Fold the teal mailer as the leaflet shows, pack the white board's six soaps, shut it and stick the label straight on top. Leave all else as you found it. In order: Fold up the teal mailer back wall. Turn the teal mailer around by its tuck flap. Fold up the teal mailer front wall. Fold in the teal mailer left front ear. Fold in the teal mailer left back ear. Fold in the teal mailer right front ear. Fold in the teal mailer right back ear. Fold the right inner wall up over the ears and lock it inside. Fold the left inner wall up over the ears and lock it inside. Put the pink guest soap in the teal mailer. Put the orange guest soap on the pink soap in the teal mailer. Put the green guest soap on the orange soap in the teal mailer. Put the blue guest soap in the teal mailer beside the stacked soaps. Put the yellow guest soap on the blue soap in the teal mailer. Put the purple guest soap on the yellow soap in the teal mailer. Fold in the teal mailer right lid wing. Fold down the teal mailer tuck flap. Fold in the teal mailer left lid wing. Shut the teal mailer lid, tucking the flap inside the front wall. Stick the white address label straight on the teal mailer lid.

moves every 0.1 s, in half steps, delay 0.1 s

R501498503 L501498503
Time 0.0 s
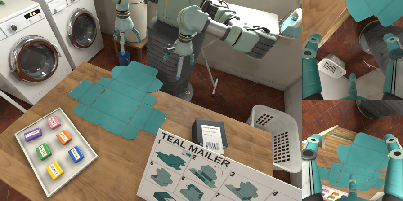C554 R468626437500600500580500440142t500418647i571541647m429541647e427568495 L537629398500600500420500560142t500582647i571459647m429459647e604582380

R501492503 L501492503
R501480503e501484498 L501480503e498484499
R501462503e501466498 L499462502e496466498
R501444503e501450498 L499444502e496448500
R501438503e501446498 L501436503e496444500
R501438503e501446498 L501438503e497444501
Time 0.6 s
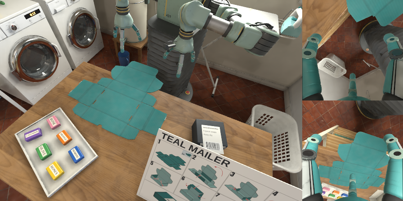C554 R468620437500600500580500440142t500418647i571541647m429541647e427560495 L537623398500600500420500560142t500582647i571459647m429459647e604574380

R501444503e501448498 L501442503e496448500
R501448503e501452498 L501448503e496450498
R499456502e499456497 L501454503e496456498
R499466502e497466496 L500468504e496464498
hold
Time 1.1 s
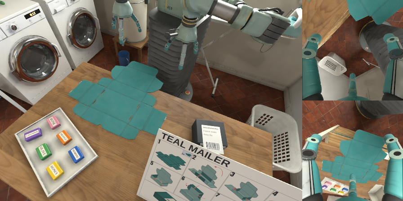C554 R467608437500600500580500440142t500418647i571541647m429541647e427549495 L537611398500600500420500560142t500582647i571459647m429459647e604563380

hold
R501500503
L500496500
hold
hold
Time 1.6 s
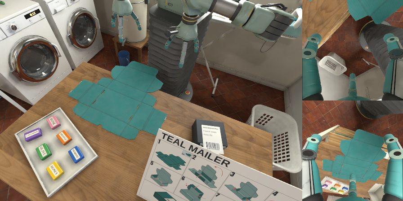C554 R467607437500600500580500440142t500418647i571541647m429541647e427549495 L537610398500600500420500560142t500582647i571459647m429459647e604562380

B500502498
B501508493
B503517485
B505527476
B506537468
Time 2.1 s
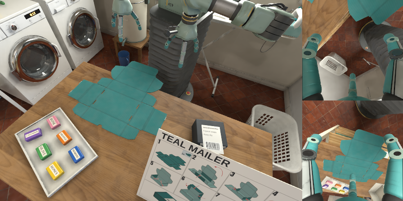C554 R468607437501600500578499437142t500418647i571541647m429541647e431549495 L536610396501600500422501563142t500582647i571459647m429459647e603562373

B508545461
B509552455
B510558450
B511562446
B513564444
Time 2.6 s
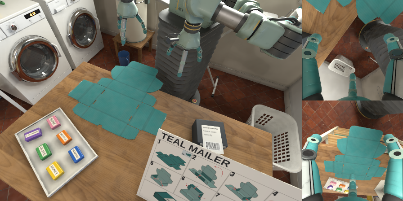C554 R475607431500600500567500426142t500418647i571541647m429541647e448549494 L536610380500600500433500574142t500582647i571459647m429459647e598562346

B513565443
B513564444
B512562445
B511559449
B510554453
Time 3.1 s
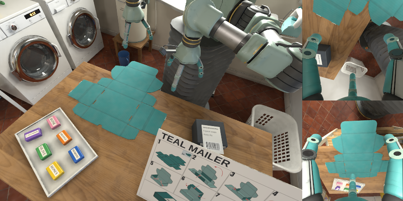C554 R482607421500600500551500414142t500418647i571541647m429541647e468549490 L532610359500600500449500586142t500582647i571459647m429459647e585562314

B508547459
B507539466
B505530473
B503521481
L501496507 B501511490
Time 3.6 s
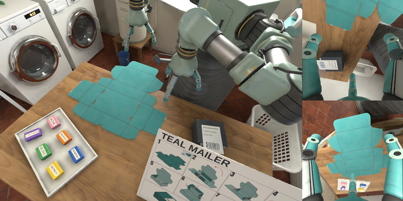C554 R485607415500600500539500408142t500418647i571541647m429541647e479549486 L526610347500600500461500592142t500582647i571459647m429459647e574562298

hold
hold
hold
hold
hold
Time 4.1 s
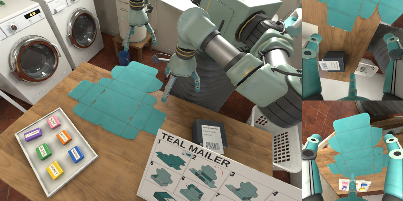C554 R486607416500600500538500408142t500418647i571541647m429541647e480548485 L526610347500600500462500592142t500582647i571459647m429459647e574562297

hold
hold
hold
R504496506499500497500t500501500i499500500m501500500 L502494501500498500500t500499500i499501500m501500500
R511490519503504481500t500509500i492496500m508496500 L503474488498488499500t500491500i492505500m508505500
